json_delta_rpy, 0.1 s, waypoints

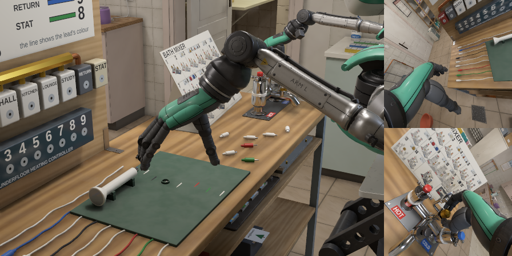R 551 -577 163, 13 -14 -98, 95 31 8, 26, tips 15 27 124, 24 67 125, 7 69 125, -9 42 57, -22 41 51. L 312 493 273, 1 0 -100, -88 -47 -1, 96, tips 15 12 123, 21 -106 124, 4 -106 125, -13 -107 122, -28 -104 102. Base. Camera -101 1195 648, 45 -81 -36, -88 -48 0

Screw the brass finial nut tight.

{"right": {"position": {"x": 0.4, "y": 1.6, "z": -0.5}, "rotation": {"roll": 0.4, "pitch": -0.5, "yaw": 11.7}, "grip": 0.29, "thumb": {"thumb_x": 0.0, "thumb_y": -2.2, "thumb_z": 0.0}, "middle": {"middle_x": 0.0, "middle_y": 0.1, "middle_z": 0.7}, "ring": {"ring_x": -1.0, "ring_y": -1.3, "ring_z": 4.3}, "little": {"little_x": 0.0, "little_y": -0.3, "little_z": 3.3}}, "left": {"position": {"x": 0.3, "y": 0.1, "z": 0.2}}, "base": {"forward": -0.1, "left": -0.5, "turn_left": 0.0}}
